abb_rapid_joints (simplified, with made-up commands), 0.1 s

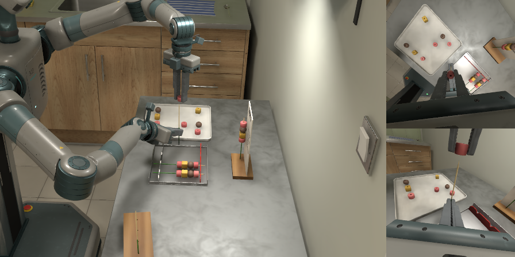R joints 76 47 -92 121 -148 30 49, 638 -28 60, 54 72 -44, 80 -60 1, 2. L joints 111 9 -97 75 110 -92 119, 643 -20 203, 0 0 -100, 80 -60 0, 21. Torso joints 578. Base. Camera 695 -1573 1005, 0 86 -51, 100 2 3
T_ROB_R: MoveAbsJ [75.9,46.5,-91.8,121.0,-148.5,29.7,49.5], v10, fine, tool0;
T_ROB_R: g_MoveTo 1.6;
T_ROB_L: MoveAbsJ [110.6,9.0,-96.6,75.4,110.4,-92.0,118.7], v10, fine, tool0;
T_ROB_L: g_MoveTo 21.4;
Set_torso [577.7];
Set_base [0.0,0.0,0.0];

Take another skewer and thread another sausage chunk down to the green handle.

T_ROB_R: MoveAbsJ [75.9,46.4,-91.9,120.9,-148.4,29.8,49.4], v20, fine, tool0;
T_ROB_R: g_MoveTo 0.0;
T_ROB_L: MoveAbsJ [110.1,8.7,-96.7,76.4,110.1,-91.2,119.9], v60, fine, tool0;
T_ROB_L: g_MoveTo 19.9;
Set_base [0.0,0.1,0.0];
